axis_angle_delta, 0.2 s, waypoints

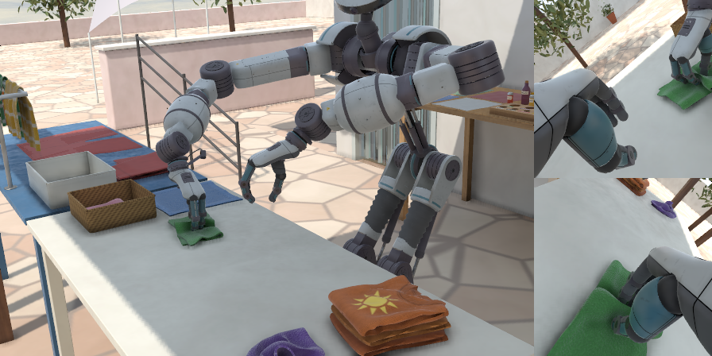R 816 -5 26, 1 2 -100, 14 99 2, 15, tips 21 37 153, 30 71 155, 6 74 155. L 721 244 161, 17 -5 -98, -95 27 -18, 44, tips 21 -26 153, 29 -90 155, 6 -90 154. Base. Camera 1583 1714 747, -49 -82 -30, -85 53 -5

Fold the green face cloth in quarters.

right position: 0.0 0.0 -0.2; rotation: -0.20 0.97 -0.13 0.1; gripper: 0.0; thumb: 0.0 0.5 0.0; index: 0.0 -0.7 0.0; middle: 0.0 -0.6 0.0
left position: 0.0 0.0 0.0; gripper: 4.4; thumb: 0.0 0.0 0.0; index: 0.0 0.0 0.0; middle: 0.0 0.0 0.0
base: 0.0 0.0 0.0
